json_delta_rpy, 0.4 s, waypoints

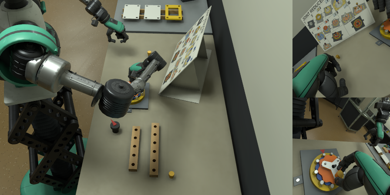R 408 -44 81, -2 3 -100, -40 92 3, 20, tips 15 30 125, 24 64 126, 7 65 126, -10 40 66, -21 39 59. L 396 258 100, 1 0 -100, -94 34 -1, 11, tips 17 -28 106, 17 -66 108, 6 -44 74, -10 -40 66, -21 -39 59. Base. Camera 141 -1041 1051, 21 67 -72, 95 -30 0

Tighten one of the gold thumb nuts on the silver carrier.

{"right": {"position": {"x": 0.2, "y": -0.4, "z": 0.7}, "rotation": {"roll": -0.2, "pitch": 0.2, "yaw": 35.9}, "grip": 0.13, "thumb": {"thumb_x": 0.0, "thumb_y": 3.9, "thumb_z": -0.5}, "index": {"index_x": -0.1, "index_y": -2.6, "index_z": -0.1}, "middle": {"middle_x": 0.0, "middle_y": -4.8, "middle_z": -0.9}, "ring": {"ring_x": -0.1, "ring_y": -0.1, "ring_z": 0.2}, "little": {"little_x": 0.3, "little_y": 0.0, "little_z": 0.2}}, "left": {"position": {"x": 0.2, "y": 0.4, "z": -0.2}, "rotation": {"roll": -0.1, "pitch": 0.0, "yaw": 0.0}, "thumb": {"thumb_x": 0.9, "thumb_y": 0.2, "thumb_z": 0.2}, "index": {"index_x": 0.0, "index_y": -0.3, "index_z": -0.2}, "middle": {"middle_x": 0.0, "middle_y": -0.2, "middle_z": -0.5}, "ring": {"ring_x": -0.1, "ring_y": 0.0, "ring_z": -0.2}, "little": {"little_x": -0.2, "little_y": 0.4, "little_z": 0.0}}}
